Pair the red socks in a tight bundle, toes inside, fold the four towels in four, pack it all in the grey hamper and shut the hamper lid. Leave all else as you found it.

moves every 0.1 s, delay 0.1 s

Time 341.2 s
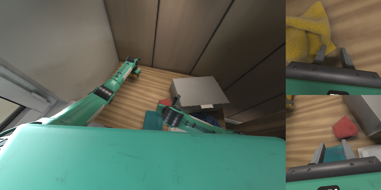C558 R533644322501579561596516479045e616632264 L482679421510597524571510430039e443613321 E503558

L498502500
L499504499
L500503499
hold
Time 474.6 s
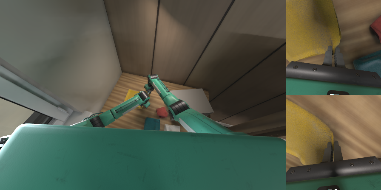C558 R513706391487599503589511544005e551625305 L502707352501599516570511430007e428641287 E503558

L501499498e523513475
Le525511475
L500499499e527509475
Le524507479
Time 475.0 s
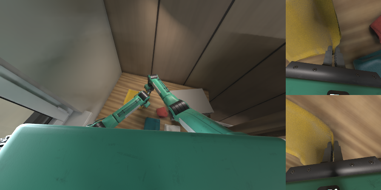C558 R513706391487599503589511544005e551625305 L502707352501599516570510430007e435646277 E503558

hold
hold
hold
hold
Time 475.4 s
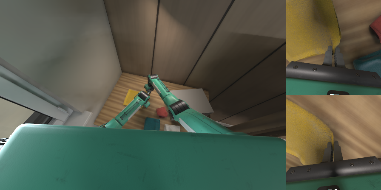C558 R513706391487599503589511544005e551625305 L502707352501599516570510430007e441648272 E503558

R498489498500505502500 L494489499501502500500
R497479497500510503500 L489479498502504499500
R497473495499512504500 L486473498503506499500
R497473494499512504500 L486473497503506499500
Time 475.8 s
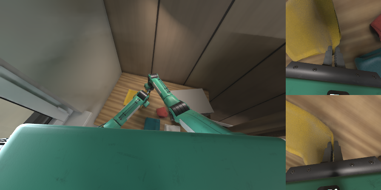C558 R512702391485599504592513538005e552627302 L499703352502598517568511428007e438648271 E503558

R497472493499512504500 L484473498502506500500
R497472493498512504500 L484473498502506500500
R498471492498514505500 L484471498503507500500
R498470491498516505500 L483470497503508499500
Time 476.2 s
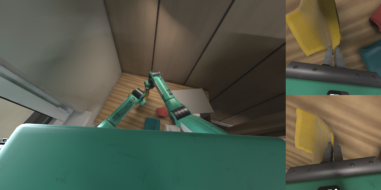C558 R511690388480598505596518522005e554631298 L493692352505598521562513423007e430648270 E503558

R498470489498518505500 L482469497503509499500
R497469488498519506500 L481469497503509499500
R498469487498519506500 L481469497504509500500
R498468487499519506500 L482469498504509500500
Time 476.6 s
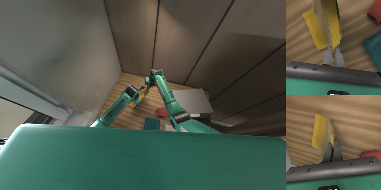C558 R510678384474596508596526498005e554636292 L486680351509596525553516417007e421647270 E503558

R498468488499519506500 L484469498504509500500
R499469487498518506500 L485469499503508499500e484494504
R500470487498518505500 L486469499503508499500
R500470487498518505500 L486470499503508500500
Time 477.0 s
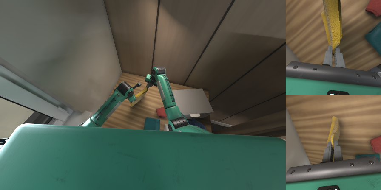C558 R509665379468594513590534473005e551639285 L479667351513595529542521412007e412645271 E503558

R501470487498518505500e493504491 L488470499504509500500
R501471488498517505500e503503495 L489472499503508500500
R502482492499511503500e506502498 L493481499502505500500
R503493497e504500501
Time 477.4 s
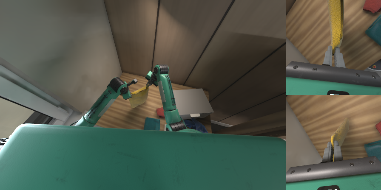C558 R509653374465592518578540452005e548641281 L474655351518593532532525409007e406642273 E503558

hold
R503499500500501500500
hold
Le507503498
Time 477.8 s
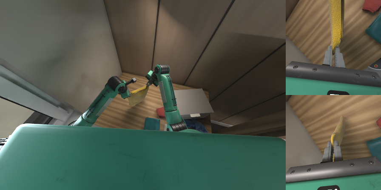C558 R509652373464591519576540449005e549641280 L474653351519593532530526408007e404641273 E503558

R502500500 Le521510491
L500499499e533515485
Le538516483
Le540514483
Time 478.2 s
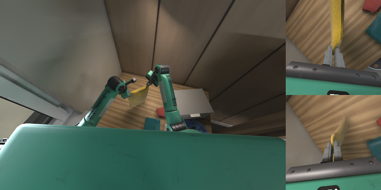C558 R509652373464591519576540449005e549641280 L474653351519593532530526408007e411645270 E503558

Le541512484
R502499500 Le536508487
hold
hold
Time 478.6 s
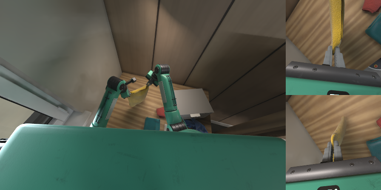C558 R509652373464591519576540449005e549641281 L474653351519593532530526408007e427650263 E503558

hold
hold
hold
hold
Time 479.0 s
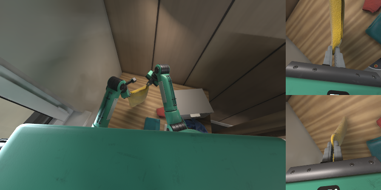C558 R509652373464591519576540449005e549641280 L474653351519593532531526408007e428650262 E503558

hold
hold
R501499495500507501500 L495499499501503500500
R500499491499512503500e500506489 L491499500502506500500
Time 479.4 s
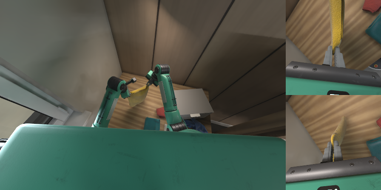C558 R509652373464591519576540449005e549641281 L474653351519593532531526408007e428650262 E503558

R498498487499515504500e504507486 L488498500503507500500
R498498487499515504500e501507485 L488498499503507500500
R499499487499515505500e494506482 L489499500503506500500
R499500487499515505500e497506483 L490500500503506500500
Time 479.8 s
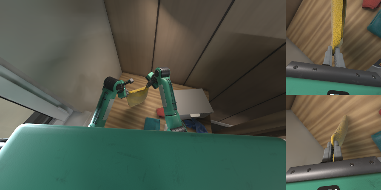C558 R508651369463590524563543436005e549644275 L470653352523591534522529407007e423650261 E503558

R498500487499516504500e503506484 L490500500503507500500
R498500487498516504500e501506484 L490499500503507500500
R499500486498515504500e501506484 L490499500503507500500
R498500486499515504500e504505484 L491499500503507499500
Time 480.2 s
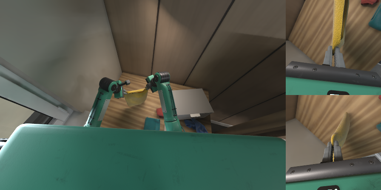C558 R506651363462588530545546423005e548647267 L466653352527590535513533406007e417649260 E503558

R498501485499515504500e500505481 L491500500503507499500
R498501485499516505500e493504479 L492500500504506500500
R498501485498516505500e495504481 L492501500504506500500
R497501485498515504500e501504483 L492501500503506500500
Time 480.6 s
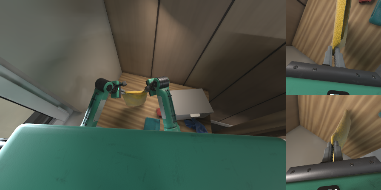C558 R504651358462585536525547415005e547649259 L463653353532588536504537407007e412648258 E503558

R497501484499515504500e499503482 L492501500503507500500
R497502484499515504500e499503481 L492501500503507500500
R497502484498515504500e501503482 L493501500503507500500
R497502484498514504500e498502483 L493501500503506500500
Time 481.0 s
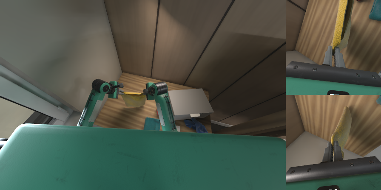C558 R502652352465584541504546411005e547650251 L460653353536586537495541409007e407647256 E503558

R499502490499510502500e496501488
hold
hold
hold
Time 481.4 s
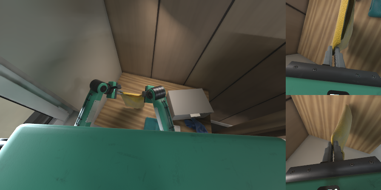C558 R501652348467583545491544411005e547651246 L459654353539584537490543410007e405646256 E503558

hold
R503500498
hold
hold
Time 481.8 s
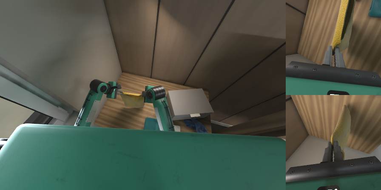C558 R501652348467583545491544411005e546651246 L459654353539584537490543410007e404646255 E503558

hold
hold
hold
hold
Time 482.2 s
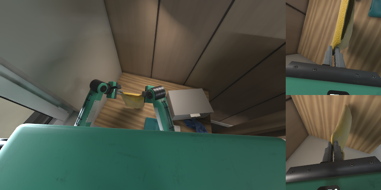C558 R501652348467583545491544411005e546651246 L459654353539584537490543410007e404646255 E503558

hold
hold
hold
hold
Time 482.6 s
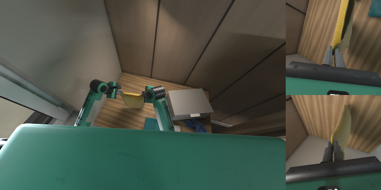C558 R501652348467583545491544411005e546651246 L459654353539584537490543410007e404646255 E503558

hold
hold
hold
hold
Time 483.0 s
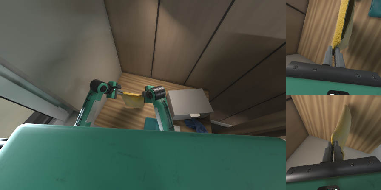C558 R501652348467583545491544411005e546651246 L459654353539584537490543410007e404646255 E503558

hold
hold
hold
hold
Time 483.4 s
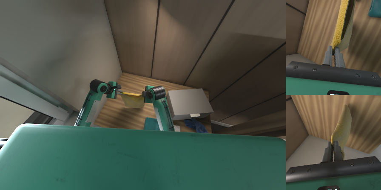C558 R501652348467583545491544411005e546651246 L459654353539584537490543410007e404646255 E503558

hold
R503505505 L499504506
R504508512 L500507513
R504510517 L501509519e508500512
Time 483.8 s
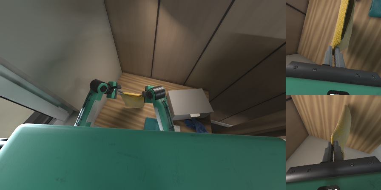C558 R501653349467583545491544411005e546651247 L459654354539584537490543410007e405646256 E503558

R505510520 L501509521e509500514
R505510521 L502509522e508499517
R505509523499501500500 L502508524500500501500e507498520
R506509525498501500500 L502508527499500501500e509497525
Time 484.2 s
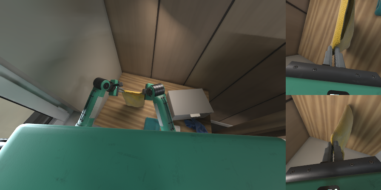C558 R501657357467583544491544411005e547650252 L460659362539585536490543410007e407646261 E503558

R506510528497500500500 L502508529498499501500
R506512529497500500500 L503510530497499501500
R507513529496501500500e503492530 L503512530497499501500
R506515527495501500500e514492533 L502515529496499501500
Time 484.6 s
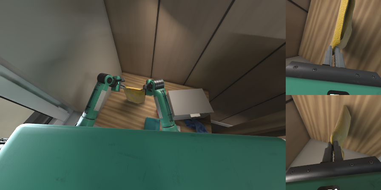C558 R502661368466585541491541409005e546648262 L461663373539586533489540409007e411644272 E503558

R507518526495501500500e517491534 L502517527495499501500
R507521525495501500500e510490530 L503519526495499501500
R507522524495500500500 L503520525496499501500
R506523522495500500500 L501522524496499501500
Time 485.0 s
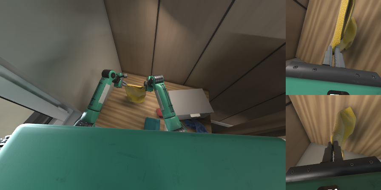C558 R504668379466587536490534407005e551645274 L462670384538588528489534406007e415641282 E503558

R505525520495500500500 L501524522496499501500
R505525518496501500500 L501524520496499501500
R506524517496501499500 L501523518496499502500
R506523515496500499500 L501521517496500502500
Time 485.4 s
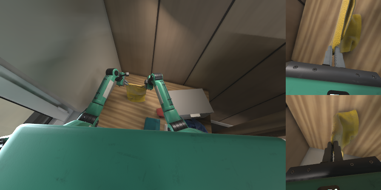C558 R505678388465589530490528405005e550641282 L463680393538590522489528405007e420638291 E503558

R505522514496500500500 L500521515496500501500
R505521512496500500500 L500520514497499501500
R505520510496501499500 L500519511497499501500
R505513505497501499500 L500511507
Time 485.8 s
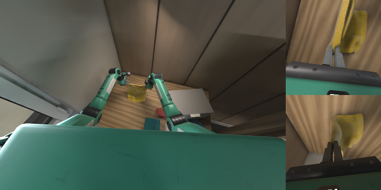C558 R505687395464590525490523403005e549636290 L464689400537591517489523403007e424633299 E503558

hold
R503500498
L498499498
hold
